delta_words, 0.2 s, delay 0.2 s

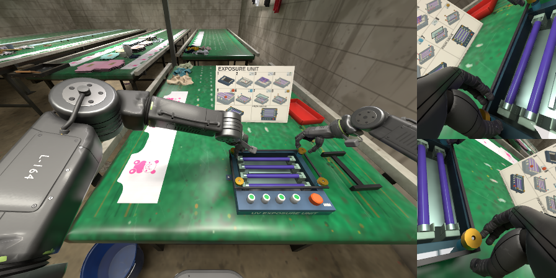R 385 402 392, -1 100 0, -71 0 71, 29, tips 13 18 105, 20 61 105, 5 60 105, -8 34 55, -18 33 50. L 117 401 368, 0 100 0, -57 0 -82, 30, tips 13 -18 104, 20 -59 106, 5 -62 105, -8 -34 55, -18 -33 50. Base. Head 0 42. Camera 474, 0 67 74, 100 0 0

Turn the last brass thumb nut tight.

R left 38 up 1 near 18 tipaway 0 open 1t500500500i500499500m500501500r500500501l500500500 L left 25 down 1 away 33 tipaway 0 close 1t500500500i500499500m500502500r500500500l500500500 B500500500 E499500
